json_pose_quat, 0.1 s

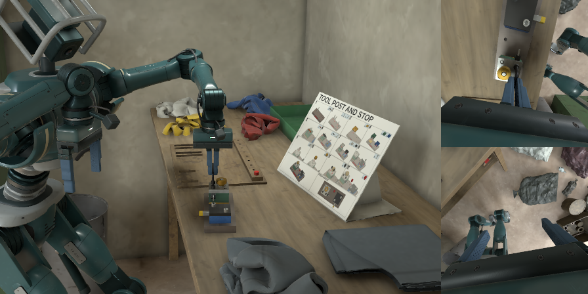R 290 -331 1059, 0 0 -100, 0 -100 0, 110. L 448 136 913, 0 -1 -100, -96 -26 0, 5. Base. Camera 857 -1369 1519, -24 92 -32, 97 25 0
{"right": {"position": [0.290, -0.331, 1.059], "rotation": [0.000, -1.000, 0.000, 0.000], "gripper": 0.110}, "left": {"position": [0.448, 0.136, 0.913], "rotation": [0.002, 0.795, -0.607, 0.004], "gripper": 0.005}, "base": [0.000, 0.000, 0.000]}

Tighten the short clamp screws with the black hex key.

{"left": {"position": [0.448, 0.134, 0.910], "rotation": [0.002, 0.800, -0.600, 0.004]}}
